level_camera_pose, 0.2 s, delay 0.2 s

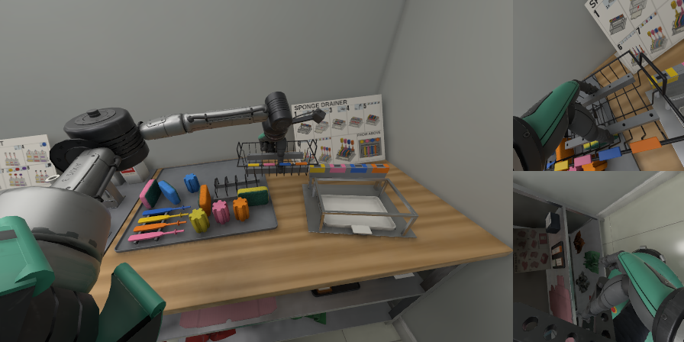R 191 700 -206, -42 9 90, 68 69 25, 96, tips 15 -12 123, 21 106 124, 4 106 125, -13 107 122, -28 104 102. L 44 311 488, 0 100 0, 8 0 -100, 94, tips 14 5 124, 24 -103 125, 6 -104 126, -11 -43 56, -22 -42 51. Base. Head 32 28. Camera 1282, -5 58 81, 100 8 0
R548675198458509590568569525096t500500500i500500500m500500500r500500500l500500500 L511578372500600500508500400094t500500500i500500500m500500500r500500500l500500500 B500500500 E500500

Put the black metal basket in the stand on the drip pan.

L539576360500600500504500400079t502449496i498529504m500527499l501500500 E499500
